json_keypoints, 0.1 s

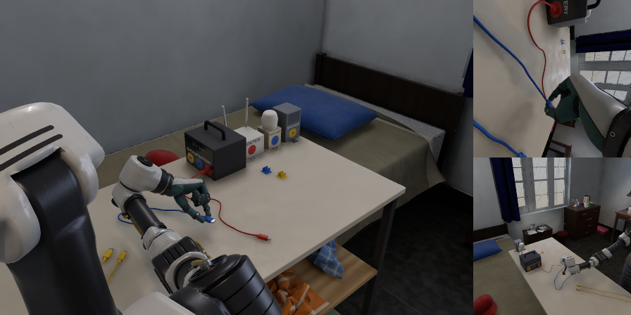R 459 -552 54, -65 -8 -75, 12 -99 0, 4, tips 15 33 124, 15 61 126, 7 44 64, -10 42 57, -22 42 52. Base. Camera -187 81 767, 55 -66 -51, -77 -64 -1
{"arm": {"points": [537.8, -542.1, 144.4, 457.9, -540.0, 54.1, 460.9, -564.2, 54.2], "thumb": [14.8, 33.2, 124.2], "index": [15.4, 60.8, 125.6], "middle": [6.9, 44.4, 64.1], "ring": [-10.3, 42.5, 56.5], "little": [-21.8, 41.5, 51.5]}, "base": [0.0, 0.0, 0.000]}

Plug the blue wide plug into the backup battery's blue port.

{"arm": {"points": [537.6, -542.6, 144.3, 458.0, -542.5, 54.0, 460.4, -562.4, 54.0], "thumb": [15.8, 41.0, 122.0], "index": [16.9, 51.9, 122.8], "middle": [6.9, 44.5, 64.1], "ring": [-10.5, 42.8, 56.4], "little": [-21.3, 41.5, 51.4]}, "base": [-8.1, -44.3, 0.061]}
